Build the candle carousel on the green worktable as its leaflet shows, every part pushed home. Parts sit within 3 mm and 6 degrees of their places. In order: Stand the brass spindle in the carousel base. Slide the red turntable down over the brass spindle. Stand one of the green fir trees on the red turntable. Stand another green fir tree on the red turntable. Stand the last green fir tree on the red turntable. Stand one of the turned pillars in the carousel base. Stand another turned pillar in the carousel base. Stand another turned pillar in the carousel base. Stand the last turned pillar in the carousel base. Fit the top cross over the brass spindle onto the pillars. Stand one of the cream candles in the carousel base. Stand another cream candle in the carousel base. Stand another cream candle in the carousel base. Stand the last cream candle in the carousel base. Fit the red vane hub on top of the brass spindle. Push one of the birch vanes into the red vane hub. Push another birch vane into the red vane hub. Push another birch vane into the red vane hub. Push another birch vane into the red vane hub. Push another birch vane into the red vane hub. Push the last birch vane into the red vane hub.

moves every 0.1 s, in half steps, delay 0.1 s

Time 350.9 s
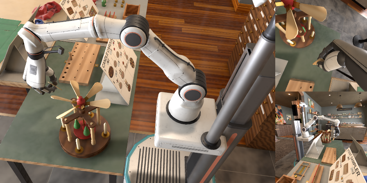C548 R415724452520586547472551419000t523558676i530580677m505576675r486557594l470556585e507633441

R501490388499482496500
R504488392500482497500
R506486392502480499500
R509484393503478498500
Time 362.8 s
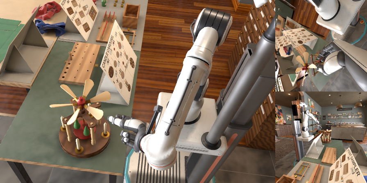C548 R494694387418525552551574545023t522544677i534589678m508589678r486557594l470556585e565604415

done
